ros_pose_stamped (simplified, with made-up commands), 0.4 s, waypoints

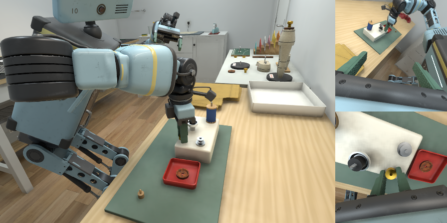R 453 -357 73, 1 0 -100, 13 -99 0, 25. L 446 102 281, -11 -89 -44, -96 -2 29, 110. Camera 397 -863 420, 2 89 -45, 100 -6 -6
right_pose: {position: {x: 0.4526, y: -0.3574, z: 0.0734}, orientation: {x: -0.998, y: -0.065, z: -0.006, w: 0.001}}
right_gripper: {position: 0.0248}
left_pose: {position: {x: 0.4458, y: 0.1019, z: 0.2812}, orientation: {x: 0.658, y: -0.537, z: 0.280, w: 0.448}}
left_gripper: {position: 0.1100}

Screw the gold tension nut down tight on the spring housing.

right_pose: {position: {x: 0.4534, y: -0.3568, z: 0.0864}, orientation: {x: -0.998, y: -0.065, z: -0.007, w: 0.001}}
right_gripper: {position: 0.0000}
left_pose: {position: {x: 0.4458, y: 0.1019, z: 0.2811}, orientation: {x: 0.658, y: -0.537, z: 0.280, w: 0.448}}
